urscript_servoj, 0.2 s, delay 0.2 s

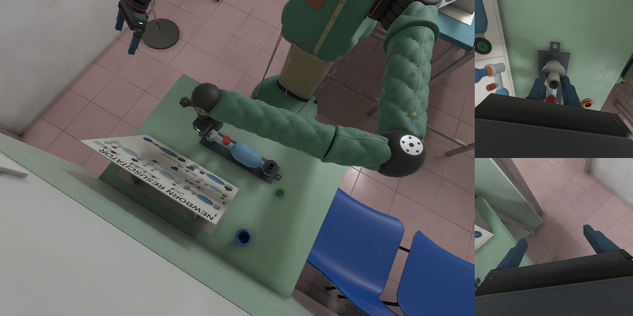R joints 21 70 -7 129 -131 96 59, 660 -525 978, 55 -27 -79, -43 -90 0, 110. L joints 93 20 -95 99 -88 85 -15, 736 -93 886, 0 0 -100, -100 6 0, 31. Torso joints 570. Base. Camera 981 138 1630, -28 -12 -95, -57 82 6
servoj([0.3590, 1.2198, -0.1144, 2.2525, -2.2949, 1.6699, 1.0293]) # right
rq_move(0) # right
servoj([1.6176, 0.3481, -1.6622, 1.7198, -1.5433, 1.4821, -0.2620]) # left
rq_move(182) # left
set_torso([0.570])
set_base([0.000, 0.000, 0.0000])

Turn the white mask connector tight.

servoj([0.3690, 1.2171, -0.1132, 2.2516, -2.2905, 1.6790, 1.0251]) # right
servoj([1.6428, 0.3447, -1.6848, 1.7184, -1.5220, 1.4650, 0.6052]) # left
set_torso([0.565])
set_base([0.000, 0.000, -0.0001])
